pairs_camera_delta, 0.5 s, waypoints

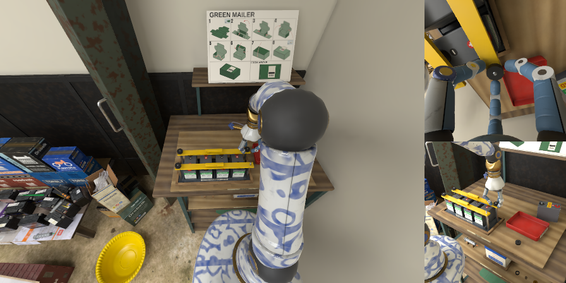R 167 33 726, 0 68 74, 77 -47 43, 35, tips 0 -25 146, 22 13 146, -22 13 147. Base. Camera 1549, 0 -67 -74

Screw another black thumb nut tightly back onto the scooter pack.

position x=+0 y=+0 z=+0 rotation rx=-0.2 ry=-46.4 rz=-50.5 grip=+1 thumb thumb_x=+0 thumb_y=-1 thumb_z=+0 index index_x=+0 index_y=+0 index_z=+0 middle middle_x=+0 middle_y=+0 middle_z=+0
